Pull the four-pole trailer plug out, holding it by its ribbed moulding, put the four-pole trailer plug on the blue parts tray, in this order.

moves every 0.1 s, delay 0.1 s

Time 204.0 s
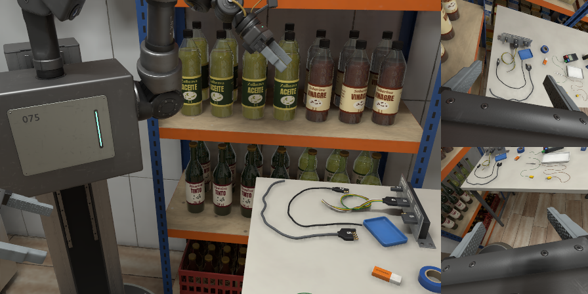C527 R424609386582551525527505404110e316605358 L542573512570566473474489404110e469499481

hold
L504505498
L511513494501499501496
L520523490e512501503
L527531486502499501492e507498513
L529535484502498501500e521503507
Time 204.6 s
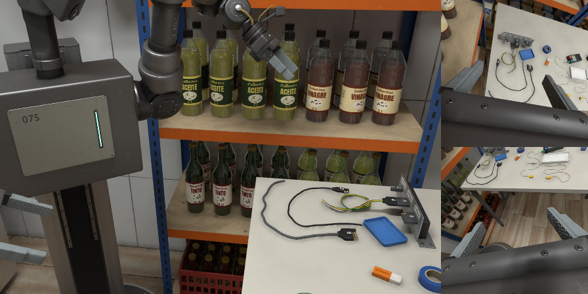C527 R424609386582551525527505404110e316605358 L549581508570567475475490404098e474500483

L531538483502498501491e543513490
L534541481502498502500e554522479
L536542481503498502492e553528475
L535541481503498501500
L534540482502498501492
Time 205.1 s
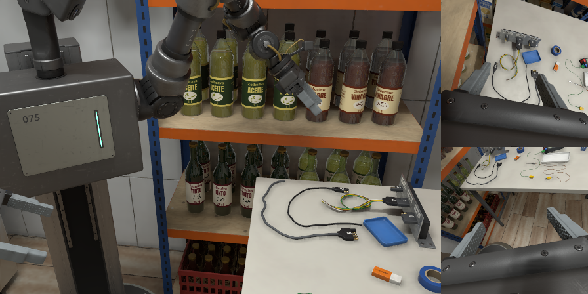C527 R424609386582552525527505404110e316605358 L567602499568571480479493402081e498511473

L533540482502498501500
L534541482502498501492
L535541481502498501500
L535541481502498501492e523546471
L534540481502498501500
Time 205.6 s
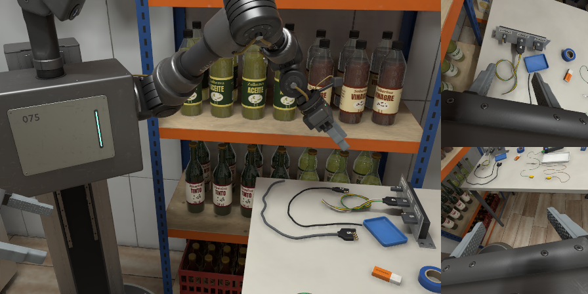C527 R424609386582552525527505404110e316605358 L584623489567573485483496402057e516534457

L534540482503498501497
L532538482503498501500
L529535483502499501500
L524528487501499501500
L519522490501499501500
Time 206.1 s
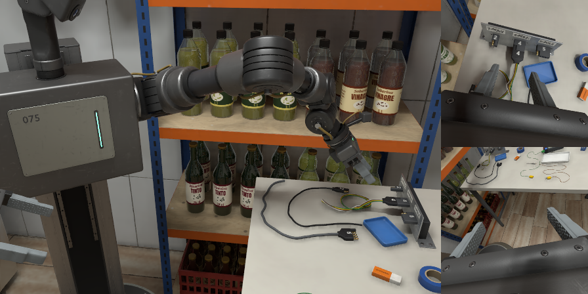C527 R424609386582552525527505404110e316605358 L600642481565575490485499401054e523556447

L512513494
L505505497
hold
hold
hold
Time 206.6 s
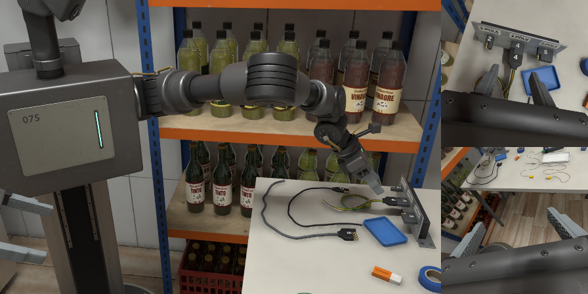C527 R424609386582551525527505404110e316605358 L603646479565576491486500401054e523560445

L500500500
L501501500
L505506499
L510511498500500500496
L514516498e508513503
L516519498500500500492e509514504
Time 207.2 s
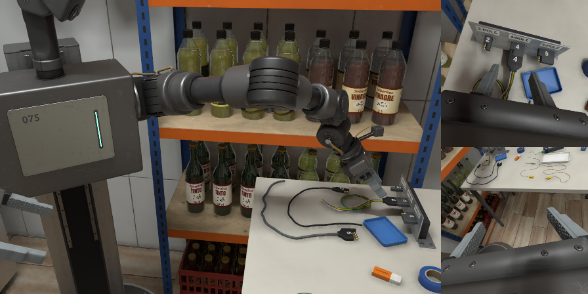C527 R424609386582551525527505404110e316605358 L607650479565576491486500401050e526564446

L515517498
L512514498
L509510498
L506507499
L503504500
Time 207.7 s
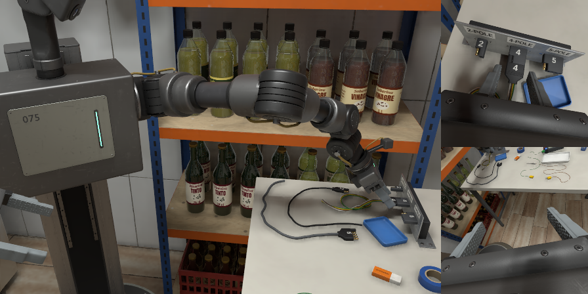C527 R424609386582551525527505404110e316605358 L613657478565576491486500401046e529570448

L501501500500500500497
hold
hold
L500500500500500500460
L500500500500500500460
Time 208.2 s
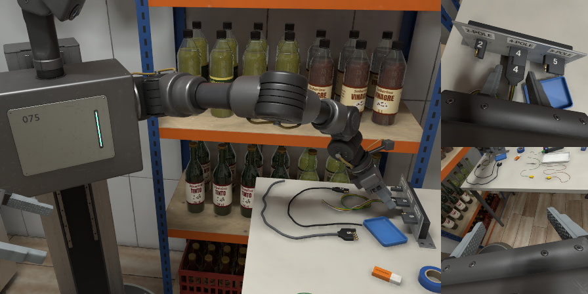C527 R424609386582551525527505404110e316605358 L613657478565576491486500401033e529571448

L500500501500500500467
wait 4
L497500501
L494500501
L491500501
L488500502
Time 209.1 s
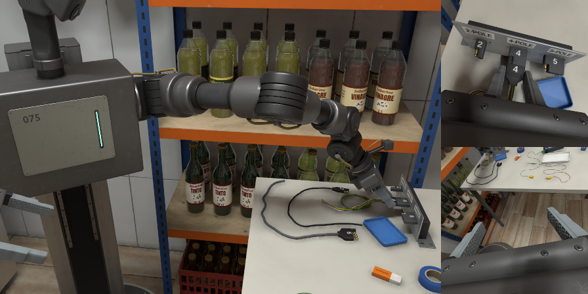C527 R425609386582552525527505404110e317605358 L613657478566575490486500401032e529571447

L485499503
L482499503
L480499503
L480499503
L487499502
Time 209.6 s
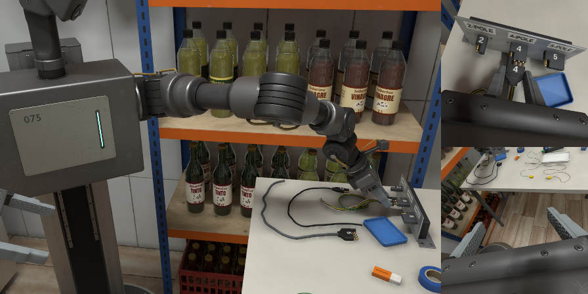C527 R424609386582551525527505404110e316605358 L608657479565575490486500401032e527570446

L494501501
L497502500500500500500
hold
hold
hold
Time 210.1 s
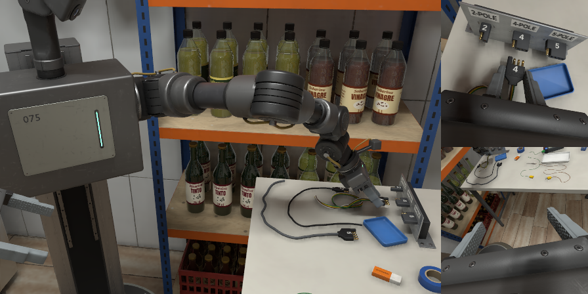C527 R424609386582551525527505404110e317605358 L605657479565576491486500401032e527569445

hold
L500499495500507500500
L498498490500514500500
L497498488500518500500
L497499487500519500500
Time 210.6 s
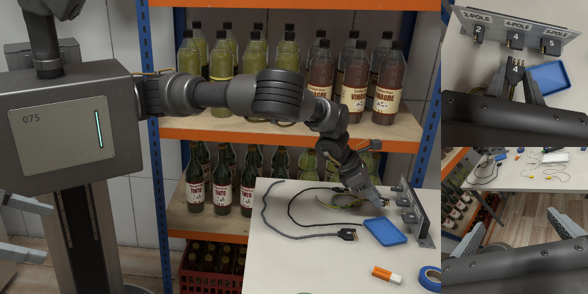C527 R424609386582551525527505404110e316605358 L605657476563576483474500404032e529568448

L498499487500519501500
L498499487500519501500
L498500488500518500500
L498500487500518500500
L499500487500519501500
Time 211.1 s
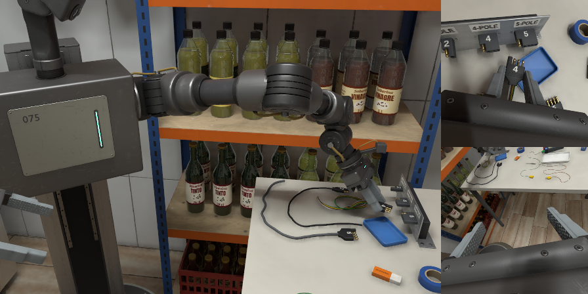C527 R424609386582551525527505404110e316605358 L604656469554576464443501417032e535569456

L499500488500519501500e513500521
L500501489500518501500e513497524
L500501489500518500500e513495526
L500501489500518500500e512496526
L500502488500518500500e512499526
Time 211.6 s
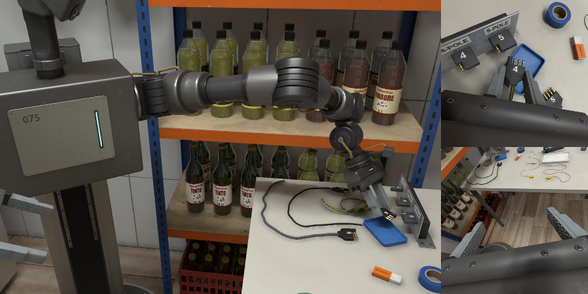C527 R424609386582551525527505404110e316605358 L604657463539577449419501441032e541568468

L500504489500518501500e511505523
L500505491500518501500e511508523
L499507494500518501500e512510526
L498508497500517500500e511514523
L498505499500511500500e507510515
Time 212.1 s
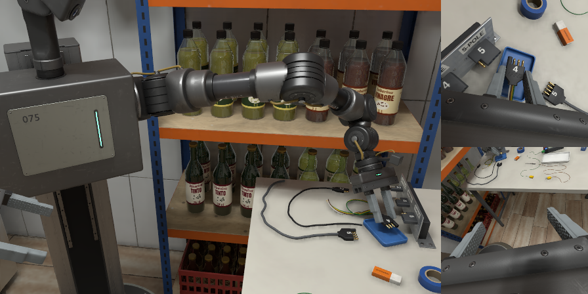C527 R424609386582551525527505404110e316605358 L604660458519577439405500469032e547572480

Le503504506
hold
hold
L500500500
hold
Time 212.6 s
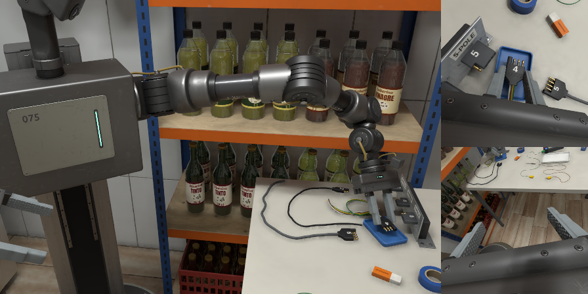C527 R424609386582551525527505404110e316605358 L603660458515577438403500476032e547573482

L500502500
L500505498500499500500
L500508498
L500509499500499500500
L500508500
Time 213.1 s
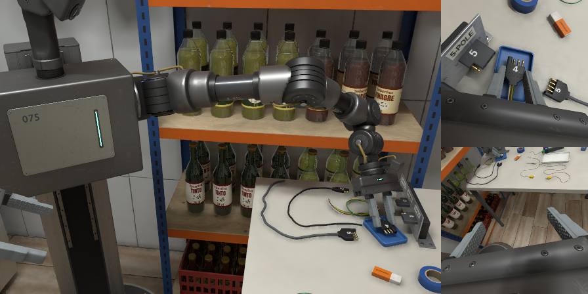C527 R424609386582551525527505404110e316605358 L603663458516577438403500475032e547575481

L500506500
L500504500
hold
hold
L500500500500500500510
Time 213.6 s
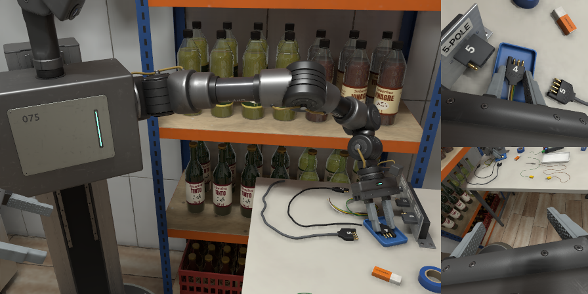C527 R424609386582551525527505404110e316605358 L603665458516577438403500474032e548576481

L500500500500500500506
hold
hold
L499499500
L499493502
L498486504
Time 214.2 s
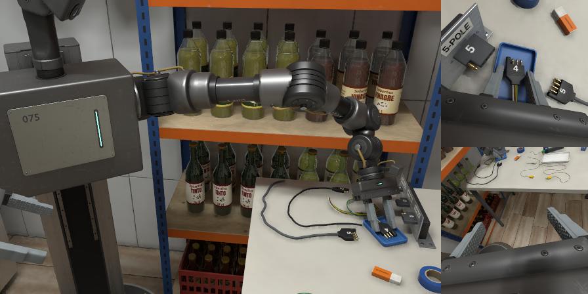C527 R424609386582551525527505404110e316605358 L603665458516577438403500474038e548575481

L496478506
L494472509500500500518e495470508
L492466513e494460517
L491462516500500500540e492456521
L491462517500500500540e490458522
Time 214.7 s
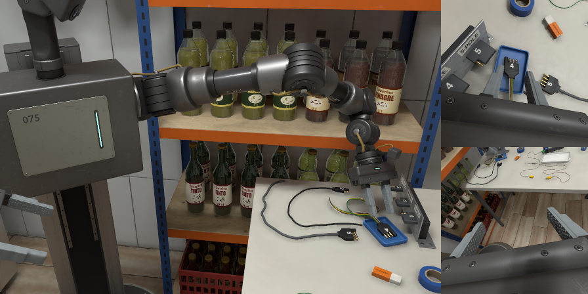C527 R424609386582551525527505404110e316605358 L601651462517577438403500474047e545559486

L491467515500500500540e490466518
L493474512500500500540e491476511
L495481508500500500527
L497489504
hold
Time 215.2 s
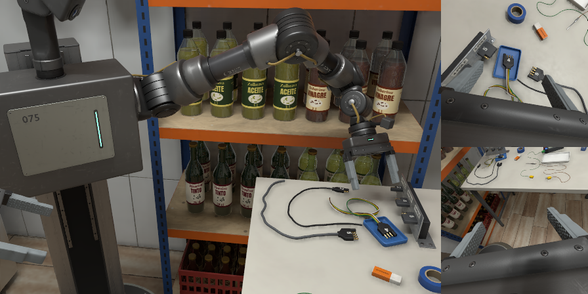C527 R424609386582551525527505404110e316605358 L597637469517577438404500474110e540547491

hold
hold
hold
hold
hold
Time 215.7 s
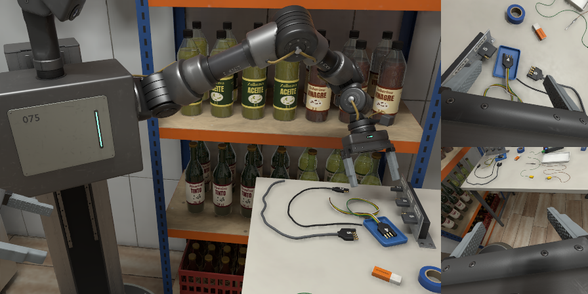C527 R424609386582551525527505404110e316605358 L597637469517577438403500474110e540547491

hold
hold
hold
hold
hold
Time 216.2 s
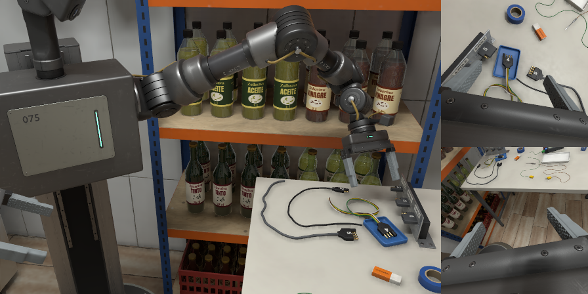C527 R424609386582551525527505404110e316605358 L597637469517577438403500474110e540547491

done
